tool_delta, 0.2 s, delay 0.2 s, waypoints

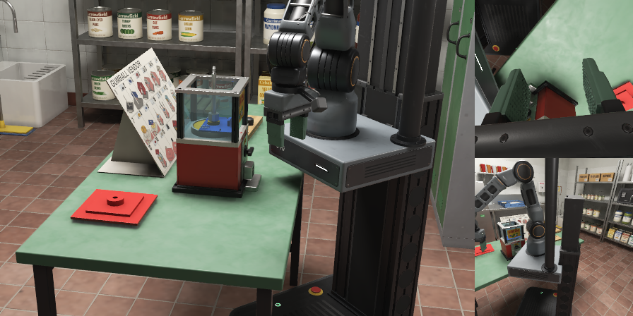R 115 476 1341, 2 100 -1, -71 1 -71, 60. Base. Camera 718, 1 37 93, 100 -2 0

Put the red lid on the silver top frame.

R450529521499500504500 B500500499
